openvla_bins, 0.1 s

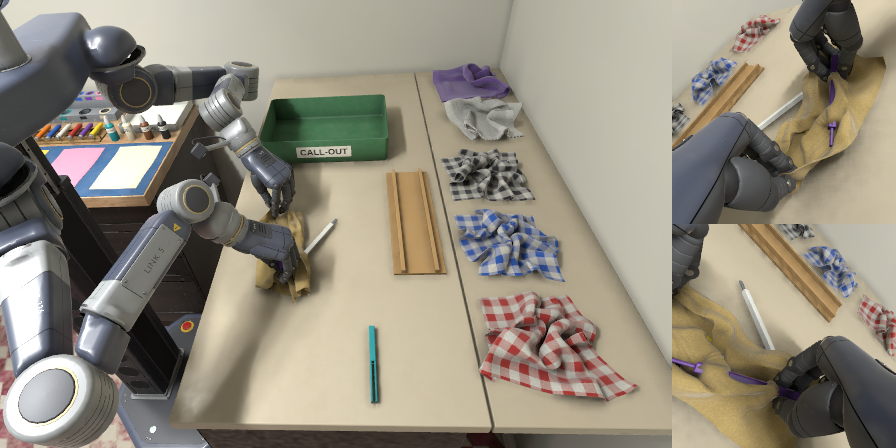R -112 84 812, 7 71 70, 98 -19 10, 0, tips 16 46 121, 24 55 125, 5 53 124, -13 50 122, -27 52 109. L -134 -31 920, 8 79 61, -84 -28 47, 0, tips 13 -43 124, 21 -50 126, 5 -50 127, -12 -47 121, -28 -49 109. Base. Camera 641, -7 -72 -70

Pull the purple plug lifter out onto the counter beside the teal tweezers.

128 127 127 128 128 128 0 128 128 128 128 128 128 128 128 128 128 127 128 128 128 128 128 128 128 128 128 128 0 128 128 128 128 128 128 128 128 128 128 128 128 128 128 128 128 128 128
